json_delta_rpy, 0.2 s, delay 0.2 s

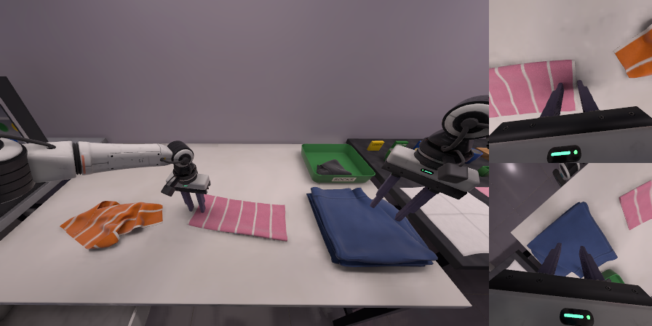R 410 -382 1002, 0 0 -100, 71 70 0, 46. L 524 182 840, 0 0 -100, 14 99 0, 36. Base. Head 0 40. Camera 155 0 1376, 77 0 -64, 0 -100 0

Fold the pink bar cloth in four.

{"left": {"position": {"x": 0.2, "y": 0.5, "z": -0.6}}}
